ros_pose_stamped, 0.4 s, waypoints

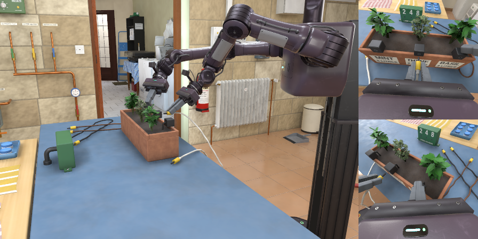R 724 -16 963, 26 72 -64, 94 -34 0, 0. L 609 71 944, 69 39 -61, 49 -87 0, 13. Base. Camera 469 1210 1222, 9 -96 -27, -100 -9 0
right_pose: {position: {x: 0.7243, y: -0.0162, z: 0.9633}, orientation: {x: -0.742, y: -0.520, z: -0.346, w: 0.241}}
right_gripper: {position: 0.0000}
left_pose: {position: {x: 0.6091, y: 0.0708, z: 0.9436}, orientation: {x: -0.867, y: -0.229, z: -0.428, w: 0.114}}
left_gripper: {position: 0.0133}
base: {forward: 0.0000, left: 0.0000, turn_left: 0.000}

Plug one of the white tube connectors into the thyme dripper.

right_pose: {position: {x: 0.7230, y: -0.0167, z: 0.9499}, orientation: {x: -0.743, y: -0.520, z: -0.346, w: 0.241}}
left_pose: {position: {x: 0.6215, y: 0.0782, z: 0.9441}, orientation: {x: -0.866, y: -0.229, z: -0.429, w: 0.114}}
left_gripper: {position: 0.0000}
